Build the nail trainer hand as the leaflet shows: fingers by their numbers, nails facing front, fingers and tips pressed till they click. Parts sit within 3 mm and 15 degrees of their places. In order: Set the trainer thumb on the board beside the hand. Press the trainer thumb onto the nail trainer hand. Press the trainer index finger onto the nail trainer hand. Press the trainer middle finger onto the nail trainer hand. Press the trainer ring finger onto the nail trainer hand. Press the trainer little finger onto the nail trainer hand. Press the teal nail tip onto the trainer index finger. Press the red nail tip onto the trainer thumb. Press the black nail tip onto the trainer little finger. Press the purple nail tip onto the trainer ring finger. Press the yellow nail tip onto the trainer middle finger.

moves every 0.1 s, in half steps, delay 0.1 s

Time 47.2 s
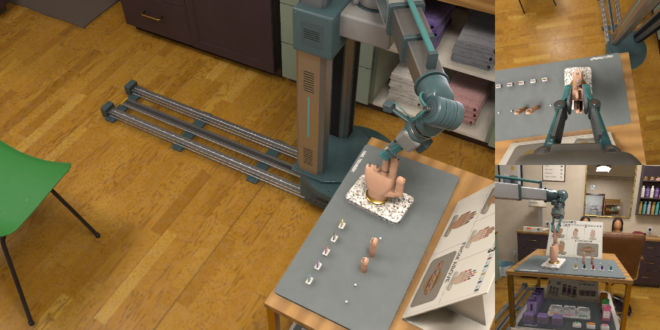C548 R574793514460586530560500580016e596744522

R500514500
R500514500
R500518500
R500520500
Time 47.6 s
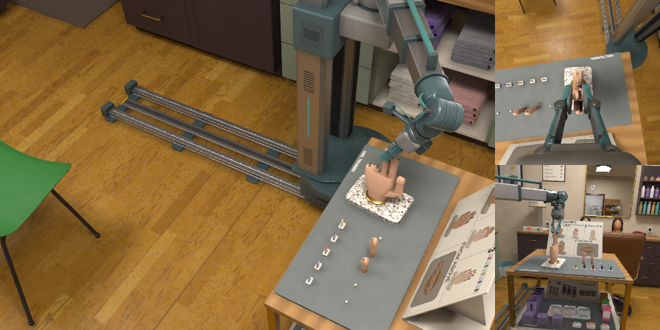C548 R574794514459586530560501580016e596745522

hold
hold
R501510498
R500502500501500498513
R500500500
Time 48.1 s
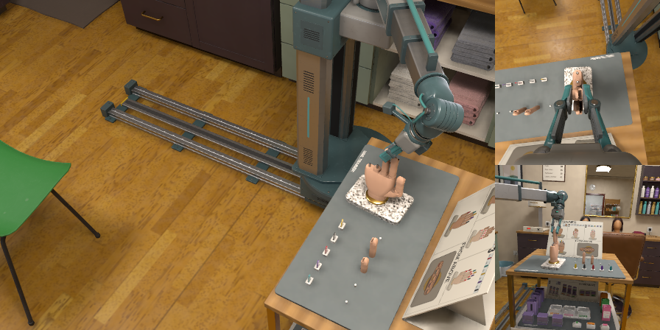C548 R574794514459586530560500580016e596745522

hold
hold
hold
hold
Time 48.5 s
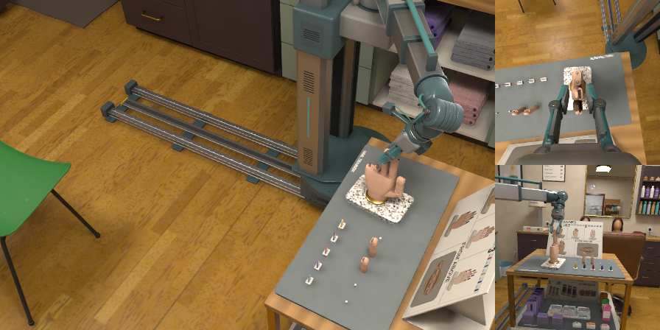C548 R574794514460586530560500580029e596745522

R501498498
R510492492
R519482484
R535472471498496499500
R542464461498490496503
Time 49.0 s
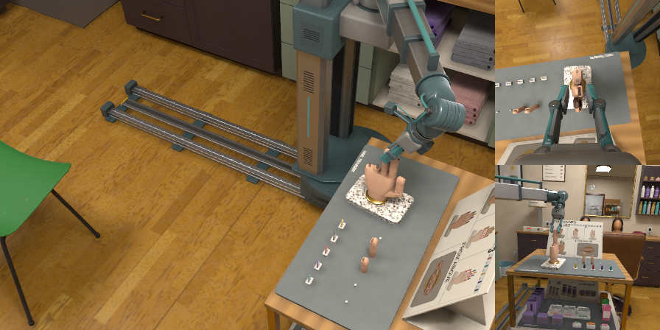C548 R575793513460586530560500580029e597744521

R537472450500472486500
R523486446504454476500
R506506443507442469500
R493518447507436469500
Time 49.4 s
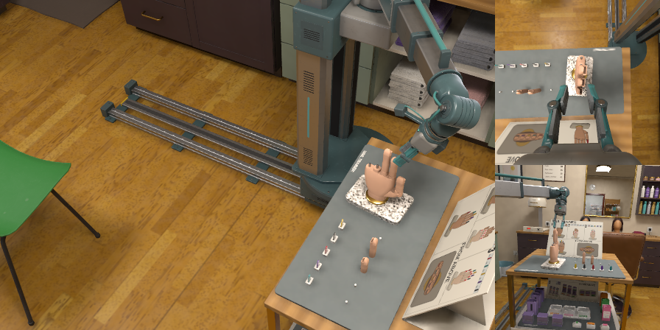C548 R582788505462589525548496588032e601738516

R487530449507434469500
R482538453506432470500
R476544454506434470500
R473548454505434472500
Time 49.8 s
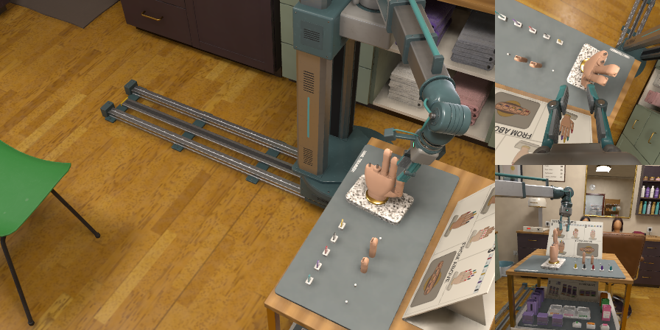C548 R580792496472595517508485599032e595740511

R472552453503434475500
R469558454500432476500
R467562453499432477500
R464566453499434477500
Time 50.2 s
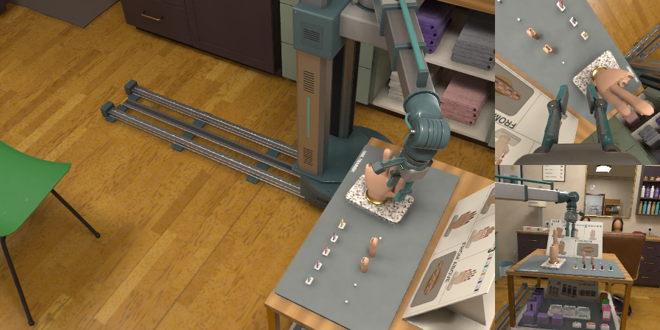C548 R575801488482598510466485593032e586746507

R464572453498434479500
R462574454495436479500
R462580454494440481500
R460580452493446485500
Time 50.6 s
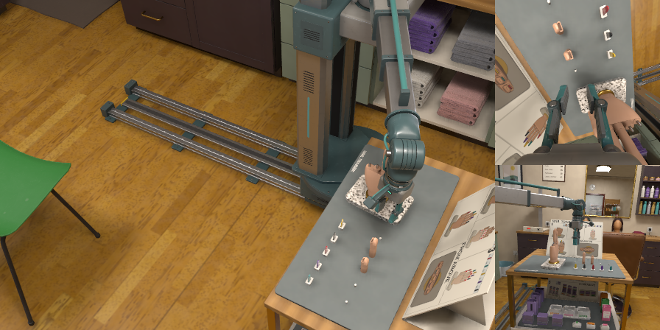C548 R569814479493600504430493571032e575756502

R467576457497464490500
R473566462498482496500
R483548471
R489530480
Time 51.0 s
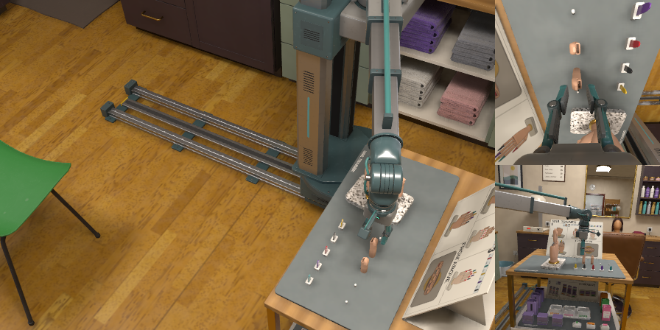C548 R563828471500600501414500552032e566768496

R494516491
hold
hold
hold
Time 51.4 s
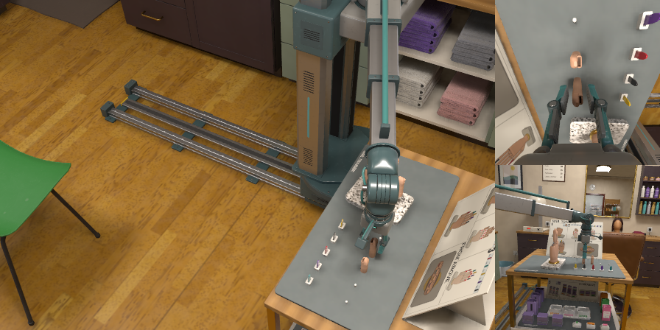C548 R561832469500600500414500551032e565771493

R500500500500500500468
hold
hold
hold
hold
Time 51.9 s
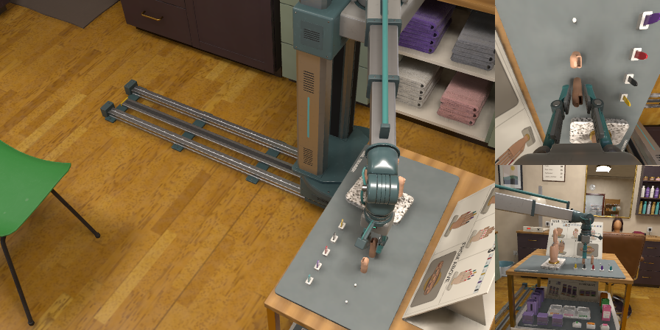C548 R561832469500600500414500551018e565771493

hold
R500496500
R500484500
R500470503500502500500
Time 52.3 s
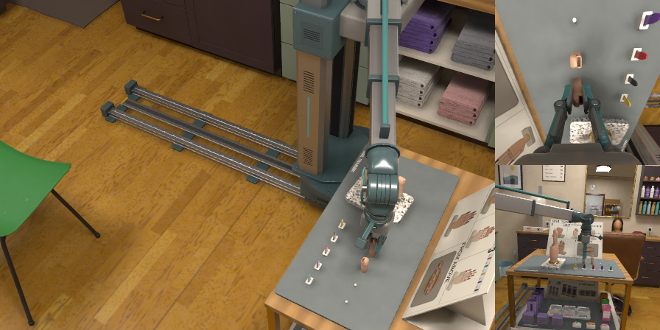C548 R561832469500600500414500551016e565771493

R498454513498510499500
R495442528497520500500
R492430550497536500500
R491424569497548500500
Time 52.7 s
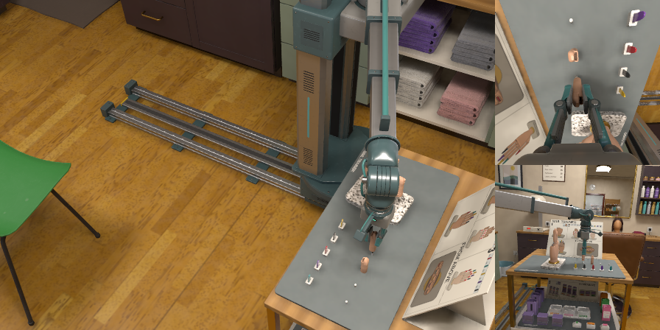C548 R561825471500600499417500556016e564765496

R492424577496558499500
R494426579496562499500
R497430578497564498500
R498434577498566499500
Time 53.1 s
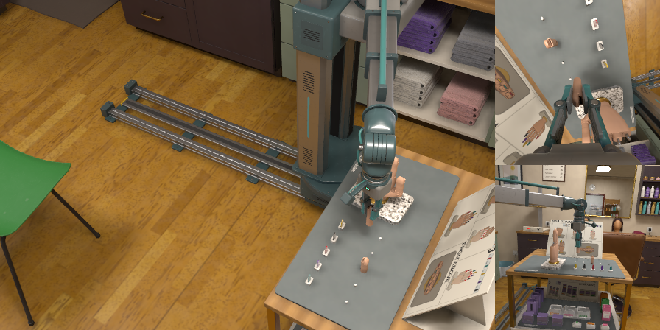C548 R559811483499600497439502580016e564753510

R499440575498568499500
R503446573500570497500
R505452569500570497500
R507456566500570497500
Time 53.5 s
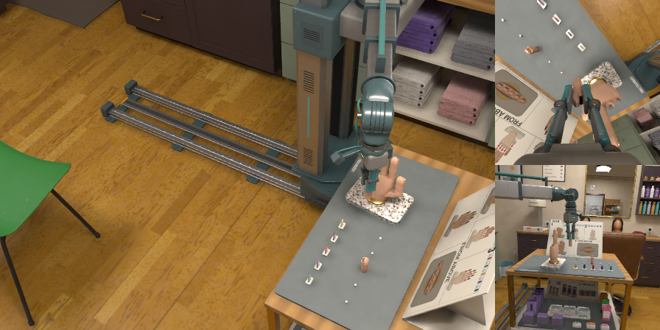C548 R559800497499600496477504597016e564744524

R510462566500572497500
R512468562502572497500
R516478558503572495500
R522488552505570496500
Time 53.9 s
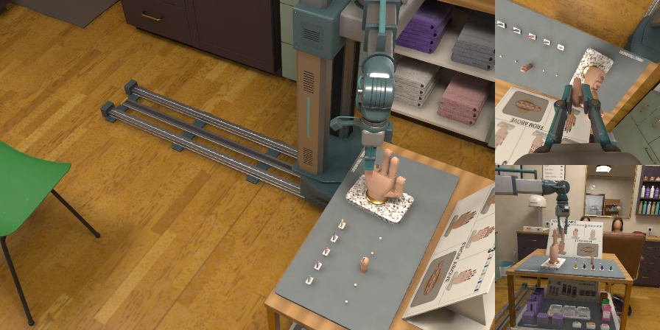C548 R561793509499600496521504598016e566738536

R529500542507560497500
R534510531506546499500
R532516517506526499500
R523514509503512500500
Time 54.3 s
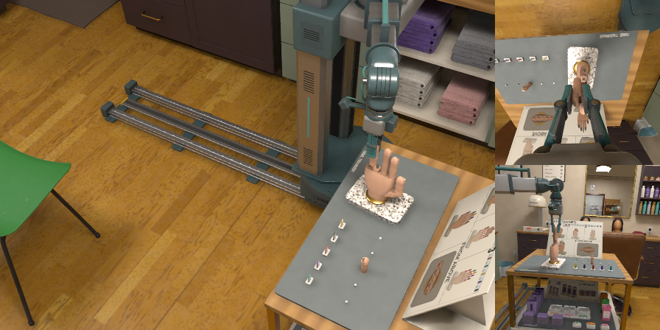C548 R565792517500600499556501583016e569737542

R512508504
R504504501
hold
hold
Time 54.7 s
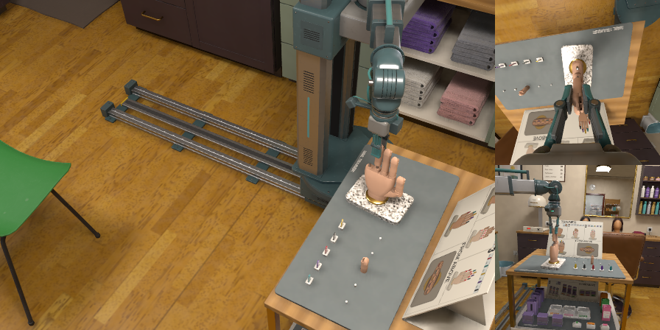C548 R568794518500600500560500580016e572738542

hold
R500502500
R500504500
R499508502
R499510502
R499512502
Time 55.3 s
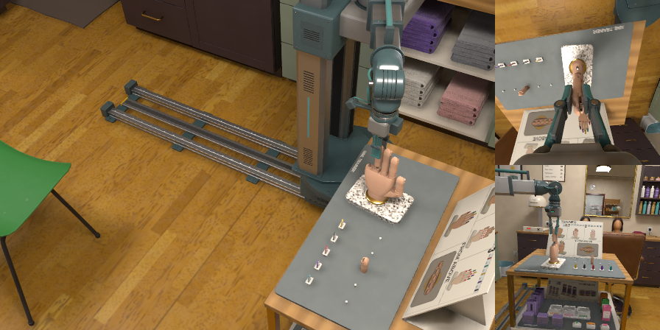C548 R568794518500600500560500580016e572739542

R500514500
R500514500
R501514498
R500514500
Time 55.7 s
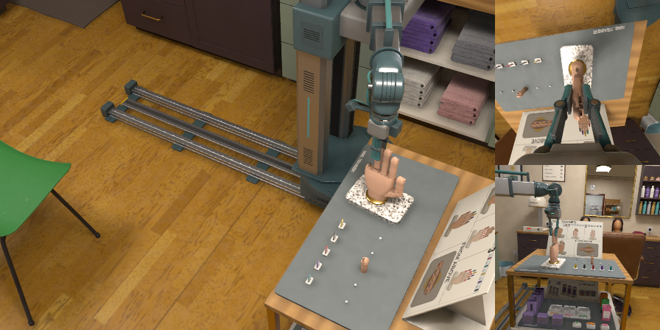C548 R568797518500600501560499580016e572741543

R500514500
R500514500
R501520498
hold
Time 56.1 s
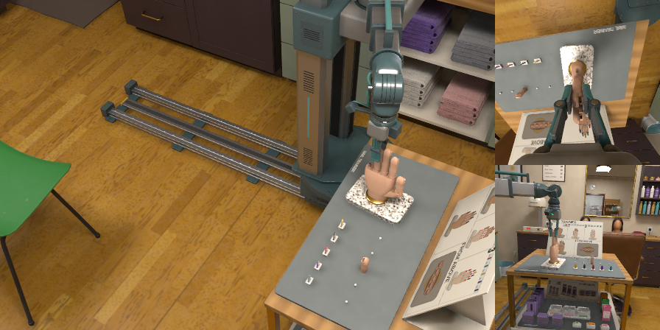C548 R568798518500600500560500580016e572742543

hold
R501510498
R500502500500500500513
R500500500
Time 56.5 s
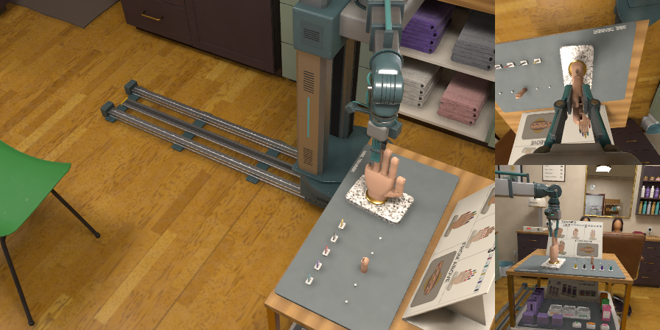C548 R568798518500600500560500580016e572742543

hold
hold
R499498502
R491492506
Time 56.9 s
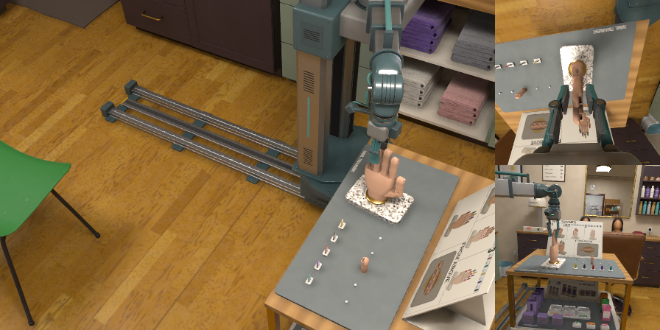C548 R568798518500600500560500580029e572742543

R481484513
R467472523
R458466525497500500503
R454468507494488501500
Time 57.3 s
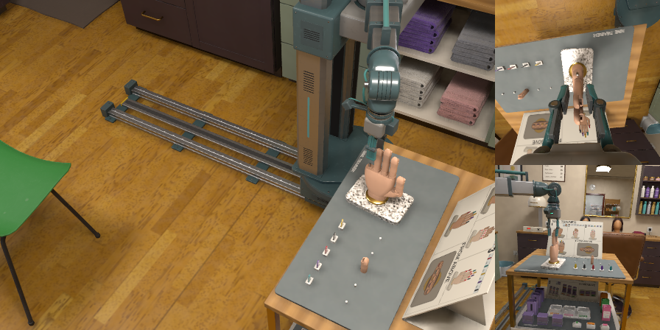C548 R565796520500600500560500580029e569740545

R454478478494472501500
R462496446496454502500
R472514424498442503500
R484528415498436503500
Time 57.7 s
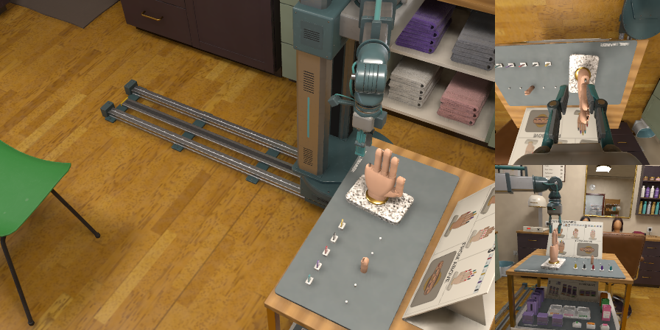C548 R558792518500600497548503588032e563737544

R490534413500434503500
R495540413500434503500
R496544412500434503500
R499548414500434503500
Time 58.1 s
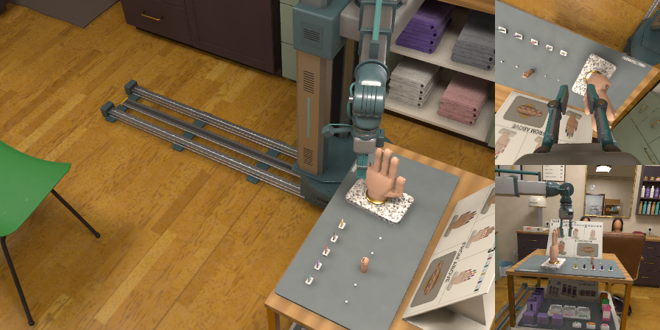C548 R555797503499600497510503599032e561741529

R501552415502436501500
R502554416502436501500
R502556416502436501500
R503560419500436500500
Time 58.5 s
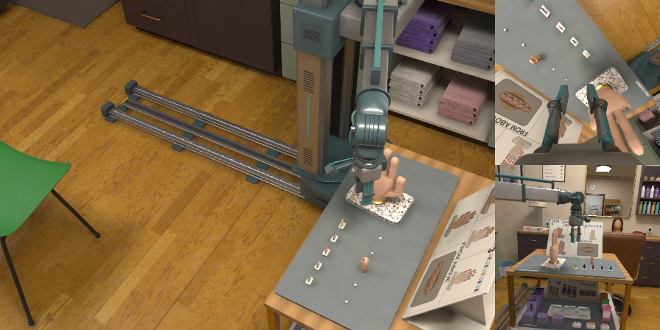C548 R555806488499600498470502595032e560749513

R505562420500436500500
R505566423502436501500
R505568423502438501500
R504572427503442500500
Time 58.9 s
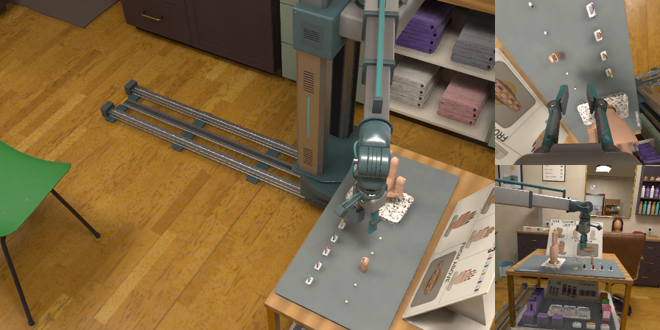C548 R556817473500600499435501576032e560759498

R501572432501450498500
R495566445500468500500
R487558459
R485542472500496500500
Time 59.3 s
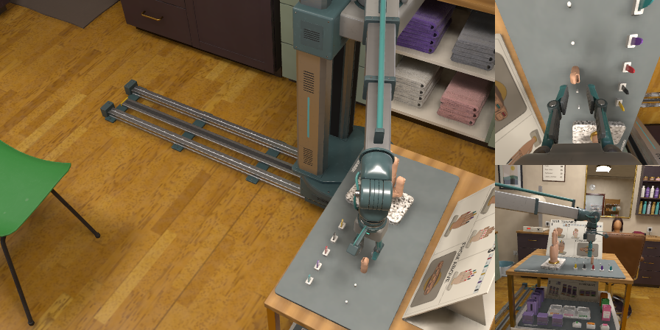C548 R556830461500600500415500553032e560770485

R490530483
R494514491
hold
hold
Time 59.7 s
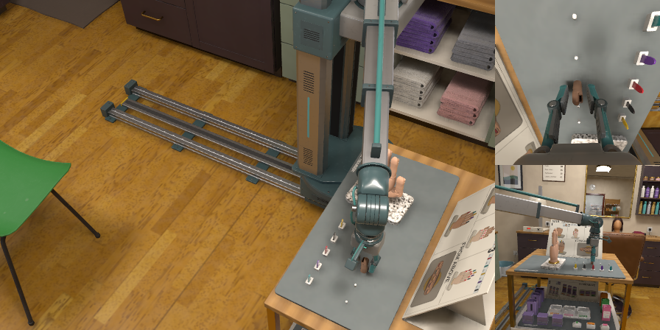C548 R554836457500600500414500551032e558775481

R500500500
hold
hold
hold
R501502498500500500468
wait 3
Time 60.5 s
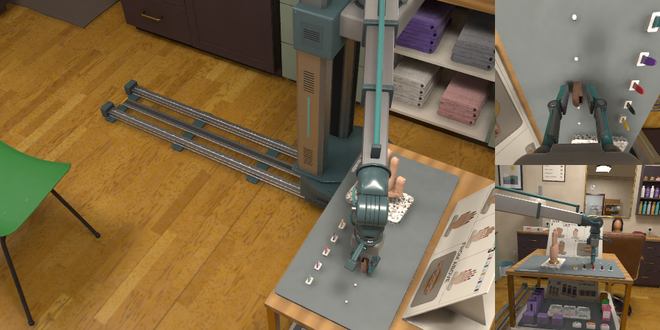C548 R554836457500600500414500551028e558776481

hold
hold
R500498500
R500486500
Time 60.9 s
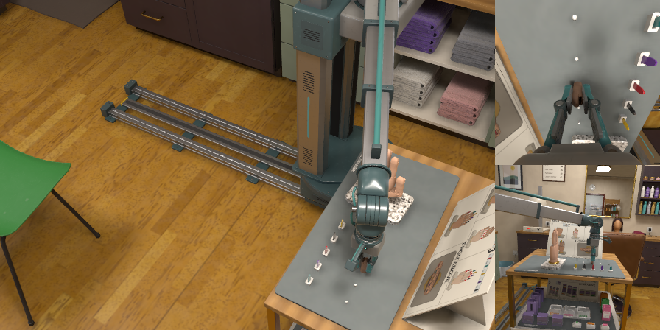C548 R554836457500600500414500551016e558776481

R499472502500502500500
R498456510499508502500
R496446524497518500500
R493436541497534500500
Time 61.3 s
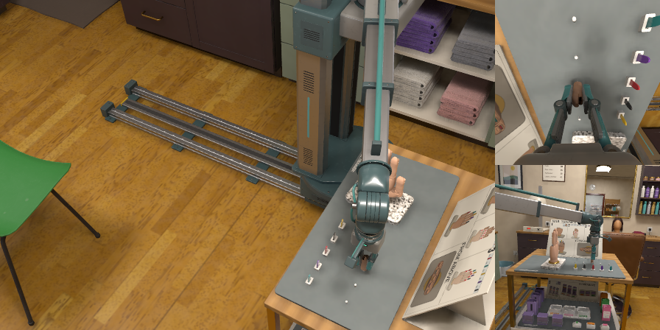C548 R554832457500600500415500553016e558772482

R491430558497548500500
R491428569497558500500
R493432576498560499500
R495436577498562499500
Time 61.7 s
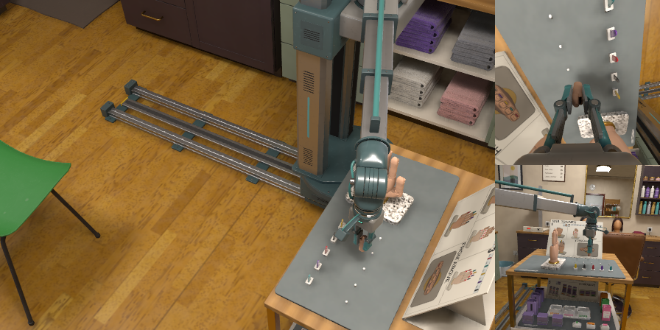C548 R553820466499600498431501573016e557761492

R497442578498562499500
R500446580498564499500
R501450582498564499500
R504454581500564497500
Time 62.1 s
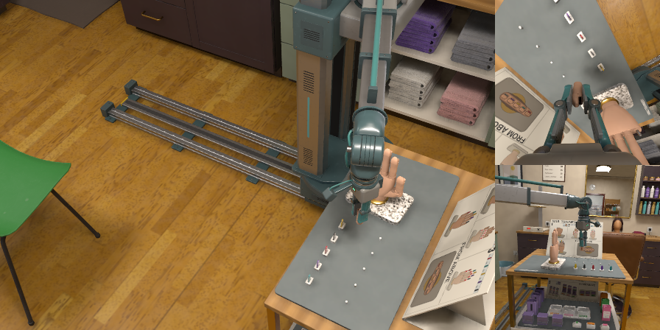C548 R552809480499600497464503593016e557752507

R506458582500564497500
R509462585500564497500
R512468587500564497500
R514472588501564498500
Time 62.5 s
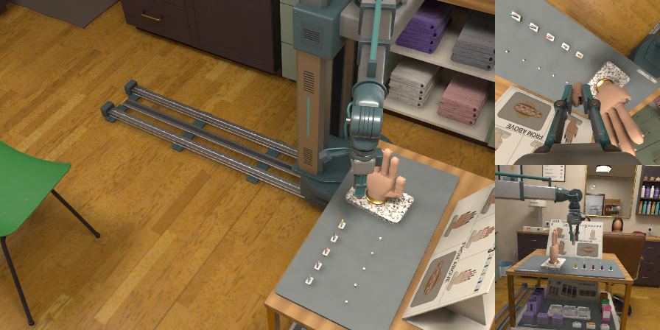C548 R553802495499600496503504600016e558745522

R519478589502564497500
R523488589504562498500
R530496587504558498500
R536506571506544499500
